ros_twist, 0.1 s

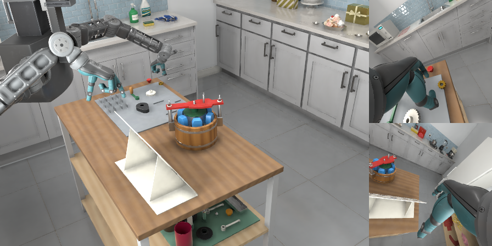R 399 -400 493, 0 0 -100, 98 17 0, 72, tips 15 -12 123, 16 105 124, 7 44 75, -10 40 66. L 390 706 88, 6 7 -100, 78 -63 0, 25, tips 17 -20 106, 16 -75 108, 6 -43 74, -10 -40 66. Base. Camera 783 -1483 1035, -10 85 -51, 99 8 -6

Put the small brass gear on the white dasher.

right_twist: {linear: {x: 0.000, y: 0.000, z: 0.000}, angular: {x: 0.00, y: 0.00, z: 0.00}}
right_gripper: {position: 0.071}
right_thumb: {thumb_x: 0.000, thumb_y: 0.000, thumb_z: 0.000}
right_index: {index_x: 0.000, index_y: 0.000, index_z: 0.000}
right_middle: {middle_x: 0.000, middle_y: 0.000, middle_z: 0.000}
right_ring: {ring_x: 0.000, ring_y: 0.000, ring_z: 0.000}
left_twist: {linear: {x: -0.022, y: 0.085, z: -0.166}, angular: {x: -0.02, y: 0.00, z: 0.64}}
left_gripper: {position: 0.025}
left_thumb: {thumb_x: 0.000, thumb_y: 0.000, thumb_z: 0.000}
left_index: {index_x: 0.000, index_y: 0.000, index_z: 0.000}
left_middle: {middle_x: 0.000, middle_y: 0.000, middle_z: 0.000}
left_ring: {ring_x: 0.000, ring_y: 0.000, ring_z: 0.000}
cmd_vel: {linear: {x: 0.000, y: 0.000}, angular: {z: 0.00}}
